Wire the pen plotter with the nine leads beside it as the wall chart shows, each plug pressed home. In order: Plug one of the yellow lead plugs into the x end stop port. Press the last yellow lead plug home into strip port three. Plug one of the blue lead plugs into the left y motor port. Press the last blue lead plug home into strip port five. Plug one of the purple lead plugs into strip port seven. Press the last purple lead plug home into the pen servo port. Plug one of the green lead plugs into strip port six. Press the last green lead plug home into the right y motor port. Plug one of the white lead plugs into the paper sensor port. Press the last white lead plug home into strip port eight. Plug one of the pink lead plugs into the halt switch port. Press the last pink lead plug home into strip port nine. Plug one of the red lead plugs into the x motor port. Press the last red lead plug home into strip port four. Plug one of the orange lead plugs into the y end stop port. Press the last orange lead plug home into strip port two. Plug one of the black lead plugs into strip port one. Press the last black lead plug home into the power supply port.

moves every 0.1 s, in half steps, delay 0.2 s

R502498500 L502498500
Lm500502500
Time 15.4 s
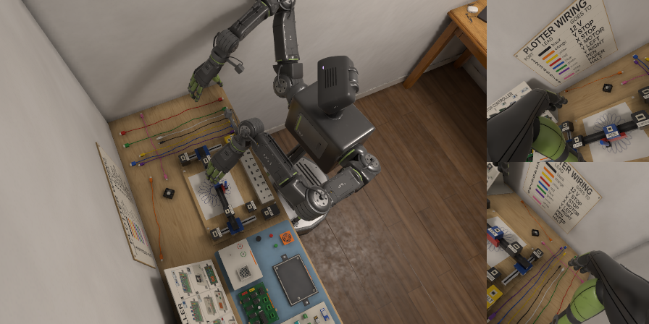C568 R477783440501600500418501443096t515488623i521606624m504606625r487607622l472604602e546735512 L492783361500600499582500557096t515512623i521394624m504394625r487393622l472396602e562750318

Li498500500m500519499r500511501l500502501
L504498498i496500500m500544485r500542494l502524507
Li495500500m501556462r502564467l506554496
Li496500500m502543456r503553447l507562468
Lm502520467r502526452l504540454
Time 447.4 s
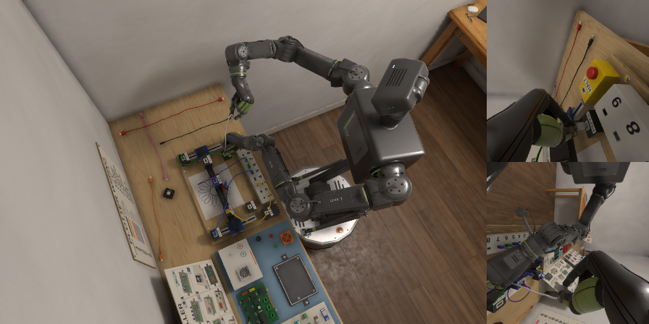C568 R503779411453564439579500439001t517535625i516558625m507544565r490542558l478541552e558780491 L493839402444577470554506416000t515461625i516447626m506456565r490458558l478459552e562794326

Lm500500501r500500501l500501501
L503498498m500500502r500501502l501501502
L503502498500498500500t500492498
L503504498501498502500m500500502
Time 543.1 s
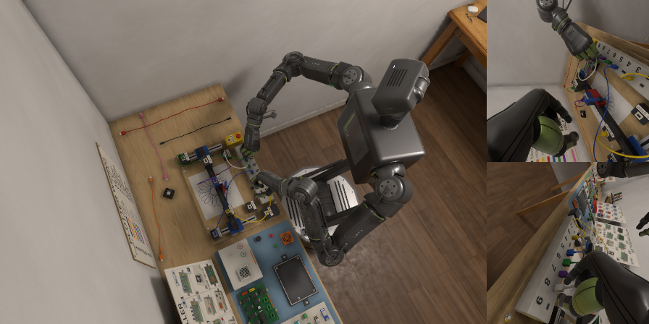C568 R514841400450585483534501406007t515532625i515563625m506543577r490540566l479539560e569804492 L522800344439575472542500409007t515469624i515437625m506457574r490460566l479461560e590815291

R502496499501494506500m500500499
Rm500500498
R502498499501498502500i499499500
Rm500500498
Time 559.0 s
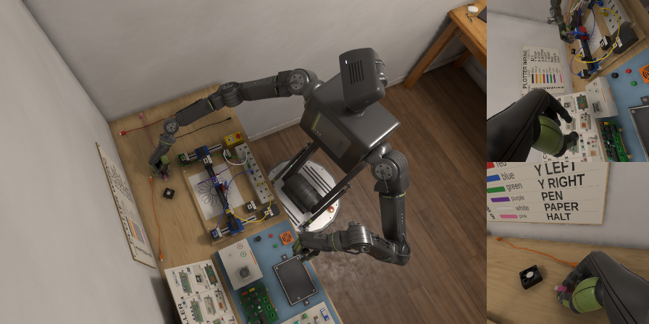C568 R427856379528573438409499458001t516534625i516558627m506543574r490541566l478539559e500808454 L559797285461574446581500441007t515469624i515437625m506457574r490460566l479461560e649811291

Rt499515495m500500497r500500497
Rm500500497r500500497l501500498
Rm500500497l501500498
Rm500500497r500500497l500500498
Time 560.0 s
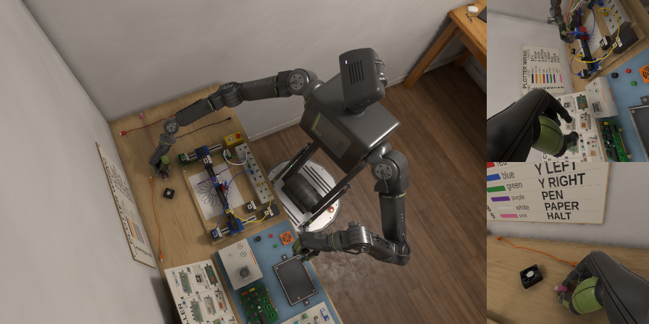C568 R427856379529573438409500458001t517534625i516557626m507544567r490540560l479539554e500808454 L559797285461574446581500441007t515469624i515437625m506457574r490460566l479461560e649811291

R506502500512502504500
R504502500510502504500t499498500i499504500
Rt499497500i499504500
Ri499505501
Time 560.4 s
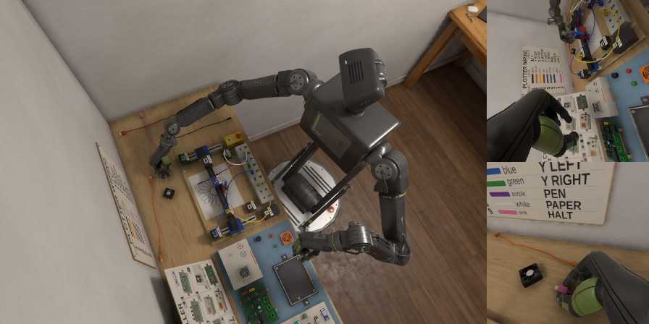C568 R427856379526577442409500459005t517532624i516559625m507544569r490540561l479539555e500807456 L559797285461574446581500441007t515469624i515437625m506457574r490460566l479461560e649811291

hold
hold
R504504504498502498500i499504501
R504504506494502496500
R504506506492504496500i499504501
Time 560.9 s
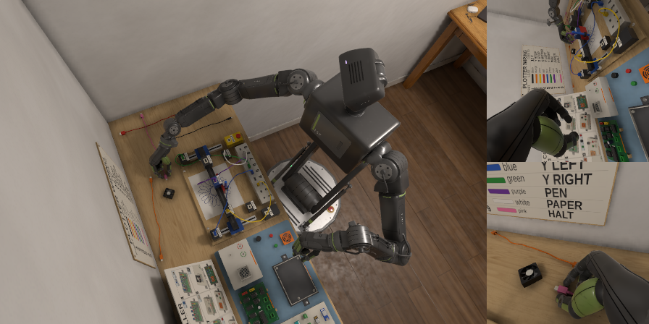C568 R427856379525579443409499459007t517530624i516561625m507544569r490540561l479539555e500807457 L559797285461574446581500441007t515469624i515437625m506457574r490460566l479461560e649811291

R504506506494504496500i499504501
R504504504496502496500
hold
Rt500502500
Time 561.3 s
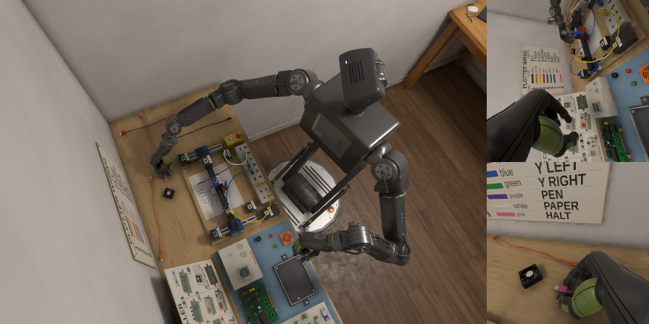C568 R427856379525575439408499461009t517529624i515562625m507544569r490540561l479539555e501808457 L559797285461574446581500441007t515469624i515437625m506457574r490460566l479461560e649811291

Rt498505500i500496500m500500506r500500505l500500505
Ri500495500
Rt499505500i501494500
Rt499505500i501493500
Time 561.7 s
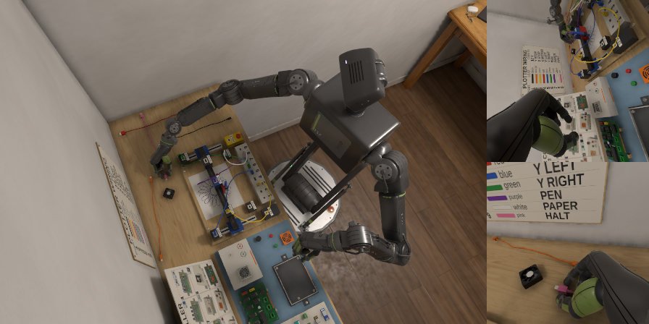C568 R427856379526574438408500462007t516531624i515562626m507544570r490540562l479539556e501808457 L559797285461574446581500441007t515469624i515437625m506457574r490460566l479461560e649811291

Rt499505500i501493500
Rt499503499i501495498
Rt499509497i501490496m500500498r500500498l500500498
Rt499514495i502486494m500500497r500500497l501500497
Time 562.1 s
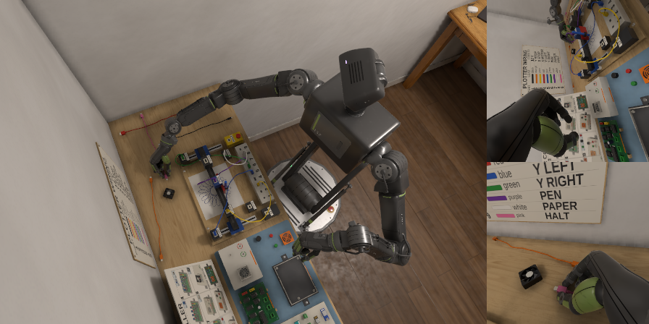C568 R427856379526574438408500462002t517534625i516558627m507544574r490540566l478539560e501808457 L559797285461574446581500441007t515469624i515437625m506457574r490460566l479461560e649811291

Rt499515494i502486494
R504504502t500516494i503485494m500500497r500500497l501501497
Rt500515495m500500497r500500497
Rm500500497l500500498
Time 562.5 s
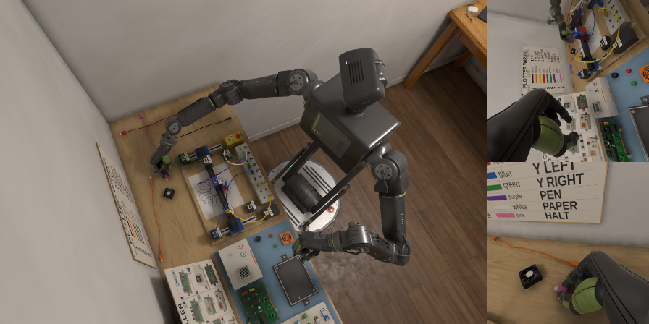C568 R427856379526574438408500462001t517534624i516556626m507544572r490540563l479539557e501808457 L559797285461574446581500441007t515469624i515437625m506457574r490460566l479461560e649811291

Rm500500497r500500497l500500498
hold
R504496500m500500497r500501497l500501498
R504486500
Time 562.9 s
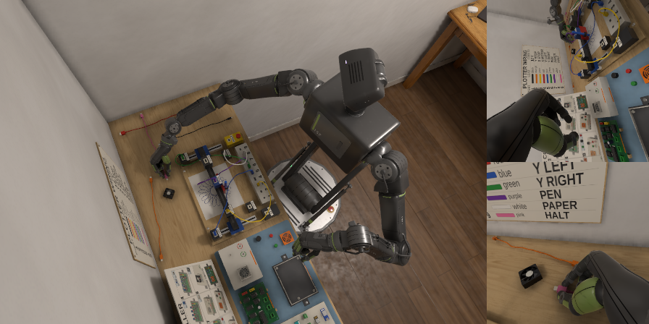C568 R427857379526574438408500462000t517535624i517556626m507544569r491540560l479540555e501808457 L559797285461574446581500441007t515469624i515437625m506457574r490460566l479461560e649811291

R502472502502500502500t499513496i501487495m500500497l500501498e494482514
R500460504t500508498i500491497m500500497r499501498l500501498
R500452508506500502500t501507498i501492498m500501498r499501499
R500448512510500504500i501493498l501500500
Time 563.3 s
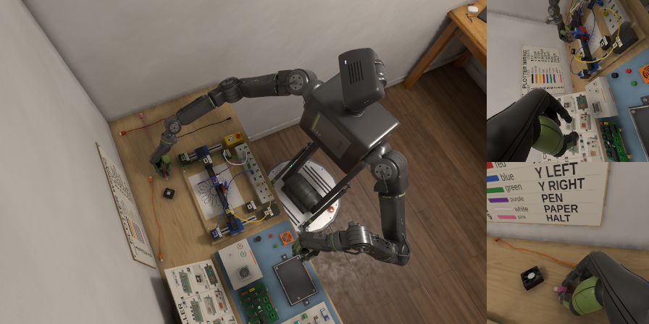C568 R427853379525575439408500462001t515535624i516556626m507544565r491541557l479541552e501807459 L559797285461574446581500441007t515469624i515437625m506457574r490460566l479461560e649811291

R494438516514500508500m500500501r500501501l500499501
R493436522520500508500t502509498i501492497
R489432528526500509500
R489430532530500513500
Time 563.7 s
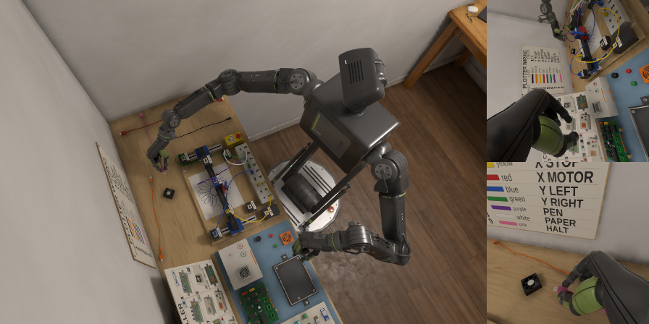C568 R426842382522581445408500462001t516534624i516557626m507545564r490542557l478541552e499800464 L559797285461574446581500441007t515469624i515437625m506457574r490460566l479461560e649811291

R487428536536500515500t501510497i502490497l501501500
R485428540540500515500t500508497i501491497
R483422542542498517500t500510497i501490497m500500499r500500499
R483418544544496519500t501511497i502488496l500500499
